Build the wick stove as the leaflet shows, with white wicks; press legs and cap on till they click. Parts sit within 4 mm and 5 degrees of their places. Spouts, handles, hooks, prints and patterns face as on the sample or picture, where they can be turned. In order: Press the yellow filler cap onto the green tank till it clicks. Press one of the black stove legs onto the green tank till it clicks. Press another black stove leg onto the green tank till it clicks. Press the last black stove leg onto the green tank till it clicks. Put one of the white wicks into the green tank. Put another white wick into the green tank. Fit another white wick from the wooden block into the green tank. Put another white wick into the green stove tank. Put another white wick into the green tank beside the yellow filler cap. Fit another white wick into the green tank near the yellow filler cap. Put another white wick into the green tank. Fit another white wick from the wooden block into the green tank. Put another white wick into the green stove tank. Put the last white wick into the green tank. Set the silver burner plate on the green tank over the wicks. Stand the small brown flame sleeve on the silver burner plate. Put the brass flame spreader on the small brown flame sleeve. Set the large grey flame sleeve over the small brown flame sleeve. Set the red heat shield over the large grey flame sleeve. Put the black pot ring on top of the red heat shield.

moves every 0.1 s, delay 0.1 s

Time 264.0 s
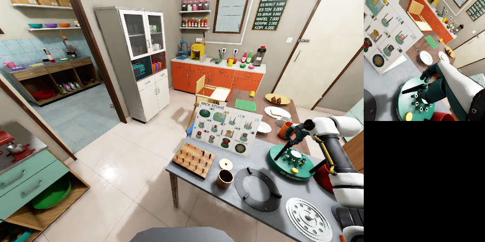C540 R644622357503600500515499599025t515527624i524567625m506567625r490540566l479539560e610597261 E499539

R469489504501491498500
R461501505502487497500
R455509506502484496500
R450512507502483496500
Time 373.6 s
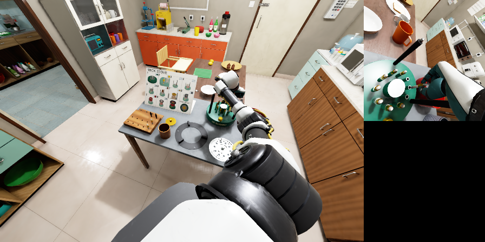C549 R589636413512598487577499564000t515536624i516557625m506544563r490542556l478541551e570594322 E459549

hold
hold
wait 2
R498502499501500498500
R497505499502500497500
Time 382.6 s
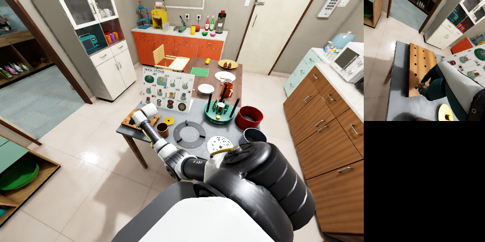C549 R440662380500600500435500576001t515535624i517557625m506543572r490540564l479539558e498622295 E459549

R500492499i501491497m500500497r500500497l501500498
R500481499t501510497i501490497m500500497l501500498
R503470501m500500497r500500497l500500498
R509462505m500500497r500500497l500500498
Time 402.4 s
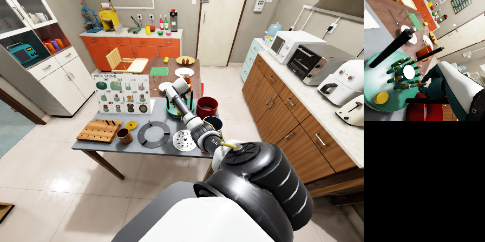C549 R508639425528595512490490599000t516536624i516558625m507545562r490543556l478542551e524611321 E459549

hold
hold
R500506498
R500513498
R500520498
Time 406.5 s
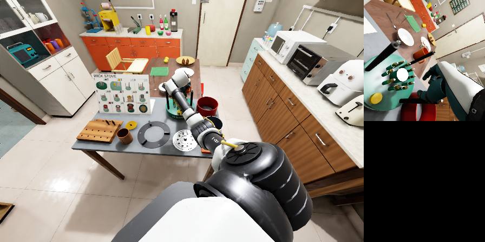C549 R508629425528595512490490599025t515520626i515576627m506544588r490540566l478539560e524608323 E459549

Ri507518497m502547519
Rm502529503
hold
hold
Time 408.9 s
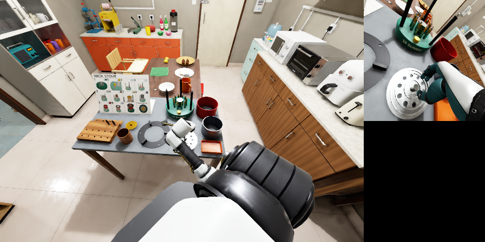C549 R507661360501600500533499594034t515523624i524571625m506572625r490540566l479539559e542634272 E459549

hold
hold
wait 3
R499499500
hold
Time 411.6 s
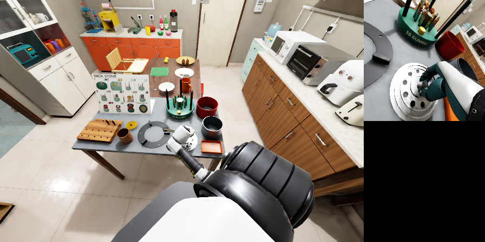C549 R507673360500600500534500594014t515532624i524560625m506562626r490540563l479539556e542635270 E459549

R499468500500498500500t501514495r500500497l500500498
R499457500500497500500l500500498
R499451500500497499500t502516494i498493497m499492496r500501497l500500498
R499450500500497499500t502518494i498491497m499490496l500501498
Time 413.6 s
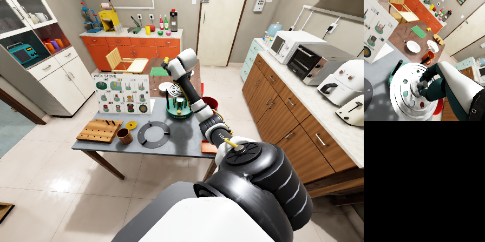C549 R501605411500600499490501599013t515533624i524561625m506562626r490542556l478542551e532602328 E459549

R494490540502489500500
R495504538501492500500
R495516529501495500500
R497522515
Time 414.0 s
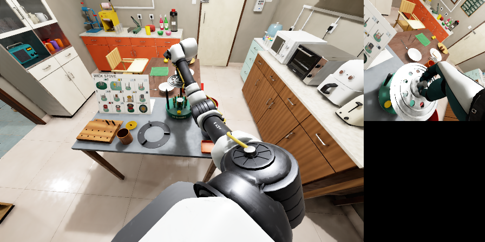C549 R499602429500600499476501597013t515533624i524561625m506562626r490542556l478542551e522588336 E459549

R498519503
R499509498
hold
R499498498
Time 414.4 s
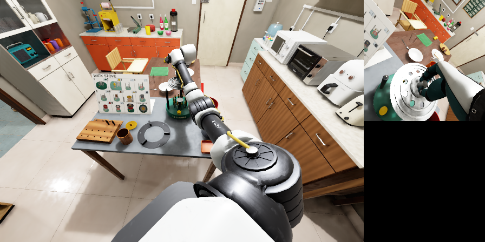C549 R499609433500600500474500596013t515533624i524561625m506562626r490542556l478542551e521588336 E459549

hold
hold
hold
Rt500517494m500490495r500501500
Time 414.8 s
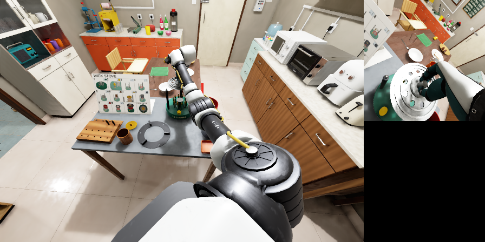C549 R498609433500600500474500596013t515533624i524561625m506562626r490542556l478542551e521588336 E459549

R501497497
hold
hold
hold
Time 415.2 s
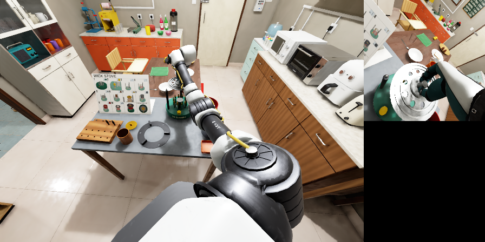C549 R499609433500600500474500596013t515533624i524560625m506561625r490543556l478542551e521588336 E459549

R499505497501498500500
R498514497502497500500
R499523497502498500500
R499528498
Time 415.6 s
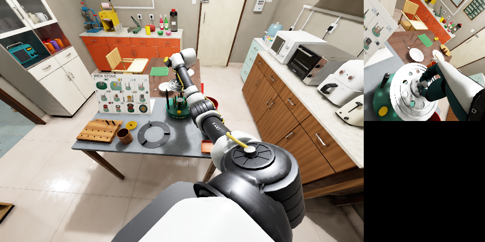C549 R498614433500600502471499596013t515533624i524560625m506561625r490543556l478542551e522590335 E459549

R500532497
R500532497
R500531498
R500531498
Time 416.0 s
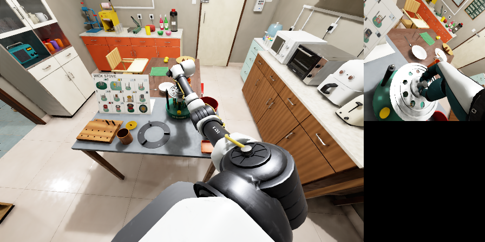C549 R498627433500600502471498596013t515533624i524560625m506561625r490543556l478542551e523596332 E459549

R500527498
R500523498
R500515498
R500510498
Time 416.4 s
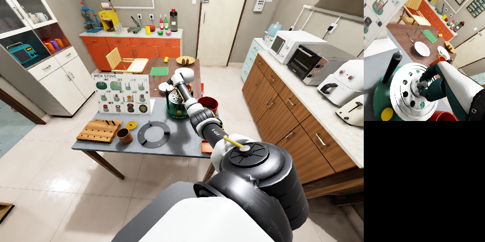C549 R498639433500600502471498596013t515533624i524560625m506561625r490543556l478542551e523598331 E459549

R500507498
R500507498
R500507498
R500507498
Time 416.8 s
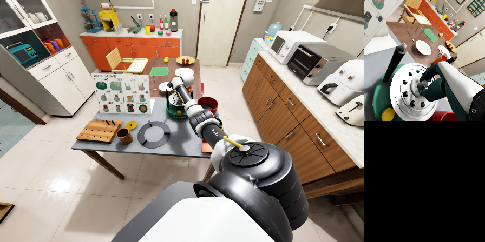C549 R498643433500600502471498596013t515533624i524560625m506561625r490543556l478542551e522599330 E459549

hold
R500499498
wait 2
R500498498t500509497i499495498m500495498
R500497498t501500500i500499500m500499500
Rt500498500i500502500m500502500
Rt500496500i500505500m500504500
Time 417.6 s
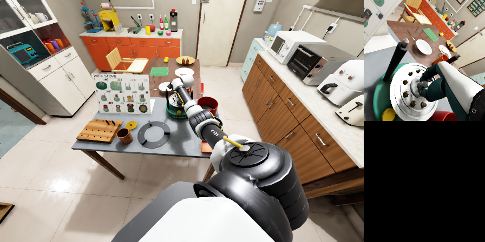C549 R498645433500600502471498596015t515531624i524560625m506562625r490543556l478542551e522599330 E459549

R500497498t500492500i500510500m500509500r500499502l500499501
Rm500508500r500498504l501498505
Rt500495500i500505500m500505500r500499503l500499504
Rt500499500r500499506l501498504
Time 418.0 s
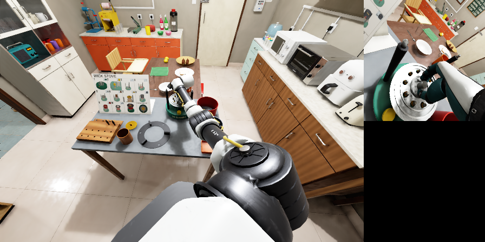C549 R498645433500600502471498596030t515524624i524569625m506569625r490542558l478541552e522599330 E459549

Rl500499504
Rr500499505l501499504
Rr500500502
R500491498r500500502
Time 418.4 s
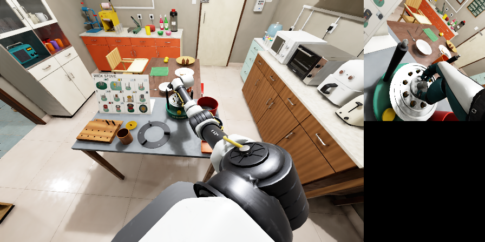C549 R498645433500600502471498596032t515523624i524570625m506571625r490541564l478539558e522599330 E459549

R500480498500499500500l500500501
R500467499500497500500t500488500i500512500m500512500
R500457498500496500500t500476500i500524500m500524500
R498452497500497500500t500471500i500529500m500528500
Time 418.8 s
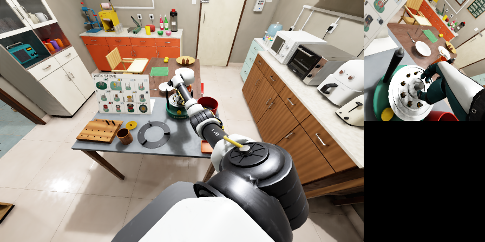C549 R498638433500600502470498595036t515521624i524572625m506573625r490541566l479539559e523598331 E459549

R495450495500497500500
R489453492500496500500
R480458488500495500500
R469469482499492500500
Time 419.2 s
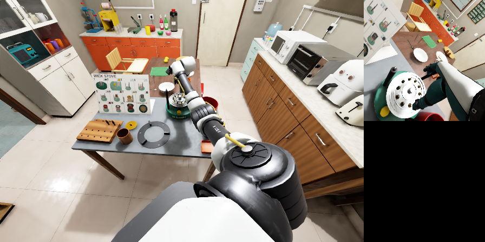C549 R496619432500600502465498594093t515493624i524601625m506600625r490541566l479539559e523594333 E459549

R460482477499488500500
R454496474500485500500
R453507473500485500500
R452514472500486500500
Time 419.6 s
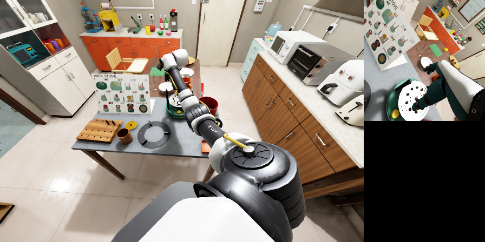C549 R481612424500600502451498587094t515492624i524601625m506601625r490541566l479539559e516594332 E459549

R453517471499487500500
R454517470500489500500
R455517469500489500500
R456518467500489500500
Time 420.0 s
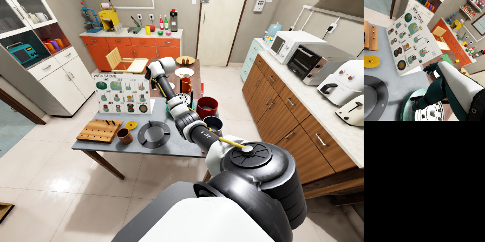C549 R461618413500600501436499577094t515492624i524601625m506601625r490541566l479539559e506599326 E459549

R457518465500489500500
R458517464500489500500
R459517462500488500500
R461517461499488500500
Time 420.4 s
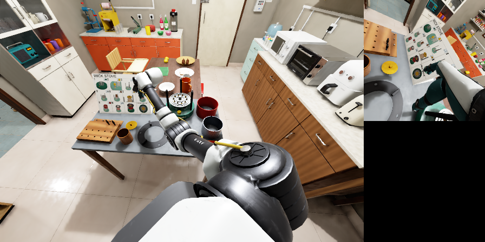C549 R443627399500600501424499565094t515492624i524601625m506601625r490541566l479539559e497604318 E459549

R463518460499489500500
R464518458500489500500
R465517457500489500500
R465517457500489500500
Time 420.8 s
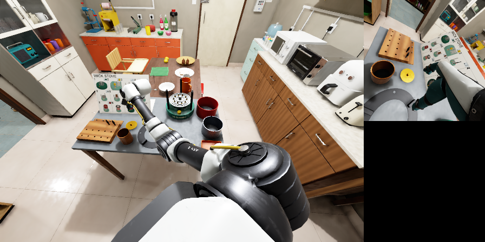C549 R428635384500600501415500552094t515492624i524601625m506601625r490541566l479539559e489608307 E459549

R465518457500489500500
R469518461500490500500
R475520468500491500500
R483521478500494500500
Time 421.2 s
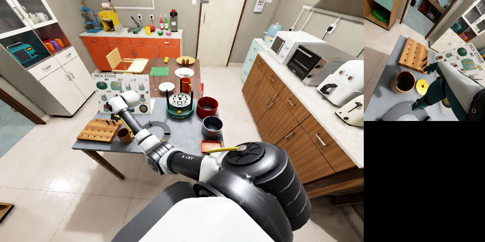C549 R414642367500600501408500538094t515492624i524601625m506601625r490541566l479539559e482610297 E459549

R490523487
R496519494
hold
hold
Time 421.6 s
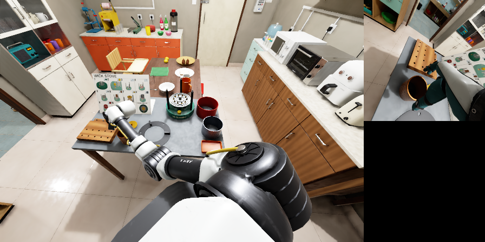C549 R409652361500600500406500533094t515492624i524601625m506601625r490541566l479539559e480611293 E459549

hold
hold
R500509499
R500518499t500505500i500495500m500495500
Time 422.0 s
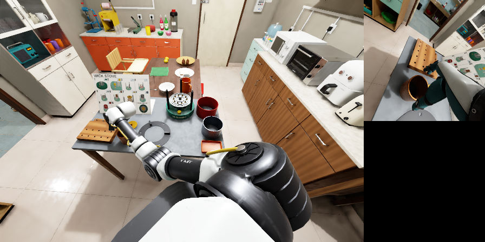C549 R409652361500600500406500533094t515492624i524601625m506601625r490541566l479539559e480611293 E459549

R501521499
R500515499i500496500
R500508499t500504500i500496500m500495500
R500502499t500504500i500495500m500495500
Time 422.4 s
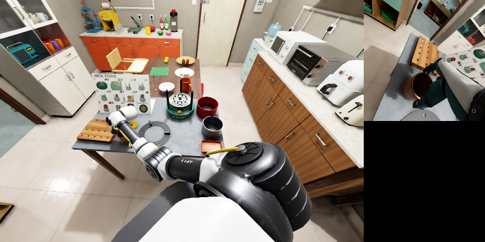C549 R409660361500600500406500533084t515497624i524596625m506596625r490541566l479539559e481612293 E459549

Rt500505500m500495500
Rt500504500i500496500m500495500
Rt500504500i500496500m501495500
Rt500504500i500495500m501495500
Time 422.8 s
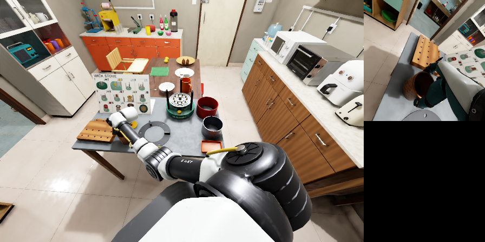C549 R409661361500600500406500533074t515502624i524591625m506591625r490541566l479539559e481612293 E459549

Rt500499500m500501500
Rt500505500i500499500m500498499
Rt500512500i500497500m500496499r500500497l501501498
Rt501517500i499495500m500493499
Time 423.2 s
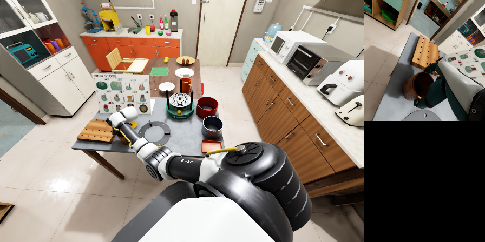C549 R409661361500600500406500533072t515502624i524589625m506589625r490541566l479539559e481612293 E459549

Ri499494500r500500497l501500497
R500492498t501516500i499491500m500491499r500500497l500500498
R500481498500501500500r500500497l500500498
R502469499500502500500r500500497l500500498
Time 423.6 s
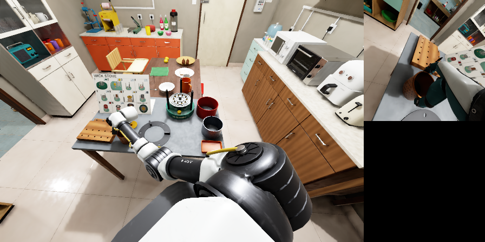C549 R409659361500600500406500533069t515504624i524589625m506589625r490541562l479539556e481612293 E459549

R505459500500502500500
R509454502500503500500r500500497l500501498
R514453503500503500500
R521457505499503500500r500501497l500501498
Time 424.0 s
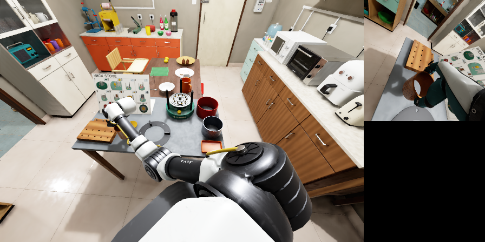C549 R411643362500600500407500537069t515504624i524589625m506588625r490540559l479540554e481612293 E459549

R528461507499503500500
R535465509500507500500
R542470510500513500500r499501499l500501499
R547475512500515499500
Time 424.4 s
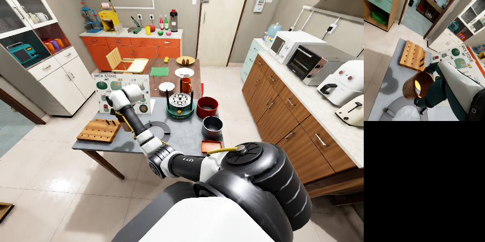C549 R424628365499600500410499544069t515504624i524589625m506588625r490541557l478541552e484613295 E459549

R551479513500514499500
R551481515500512500500
R552483517500511500500
R550483521500511500500
